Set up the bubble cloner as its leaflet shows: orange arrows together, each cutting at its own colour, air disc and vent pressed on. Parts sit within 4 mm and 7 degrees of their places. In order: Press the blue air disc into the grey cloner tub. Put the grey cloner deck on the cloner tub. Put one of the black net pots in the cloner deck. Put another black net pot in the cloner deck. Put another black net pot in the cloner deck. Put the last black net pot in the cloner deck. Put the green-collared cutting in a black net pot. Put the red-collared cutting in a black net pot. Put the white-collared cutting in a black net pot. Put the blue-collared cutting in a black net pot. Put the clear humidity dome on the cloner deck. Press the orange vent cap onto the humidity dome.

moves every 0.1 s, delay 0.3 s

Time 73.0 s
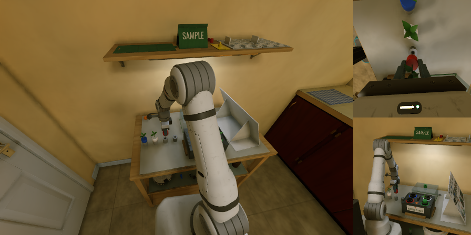C542 R488650388500600500490500599032e513531324

R512494494500504500503
hold
R500501501499500499500
hold
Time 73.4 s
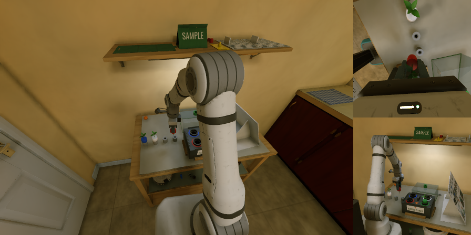C542 R497644384499600501501499600028e520525316

hold
hold
hold
hold
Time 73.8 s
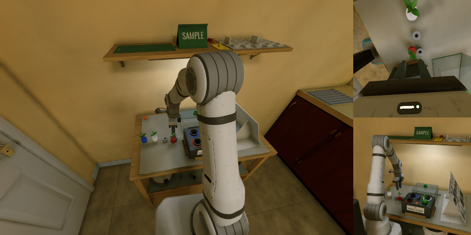C542 R497644384500600500501500600032e520525317

hold
hold
hold
hold
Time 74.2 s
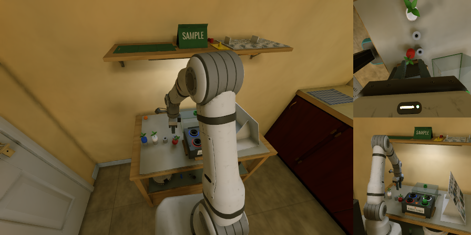C542 R497644384500600500501500600032e520525317

hold
hold
hold
hold
